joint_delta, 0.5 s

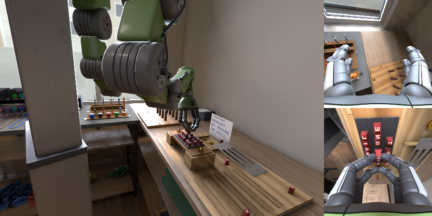R joints -28 -24 77 51 92 162 150, 399 -94 142, -11 -32 -94, 94 -34 1, 7, tips 18 -10 147, 18 14 147, -18 6 146, -18 -6 146. L joints 42 2 38 101 146 108 -106, 498 572 352, 59 52 -62, 78 -57 26, 126, tips 18 74 147, 18 -74 147, -18 -74 147, -18 74 147. Torso joints 761. Base. Camera -149 -495 425, 64 72 -27, 75 -66 5

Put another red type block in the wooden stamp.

R501507475512522481519493t500508497i500490496m500494497r500507497 L500501502499499504498500 T498 B500500500
